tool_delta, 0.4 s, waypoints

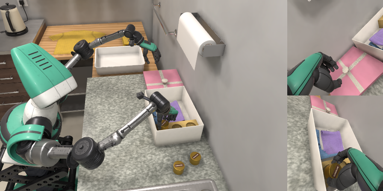R 96 784 738, -7 99 -10, 55 12 83, 40, tips 16 16 124, 23 69 126, 6 72 125, -10 43 56, -22 42 51. L 54 704 1162, 13 99 -1, -99 13 8, 29, tips 15 -25 124, 21 -68 126, 4 -69 126, -13 -69 121, -28 -71 109. Base. Camera 890, 0 64 77, 100 0 0

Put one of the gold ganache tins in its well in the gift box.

R501500502500500499485t500519496i499490498m501491497r500500500l500500500 L500500500500500500499t500500500i500500500m500500500r500500500l500500500 B500500500
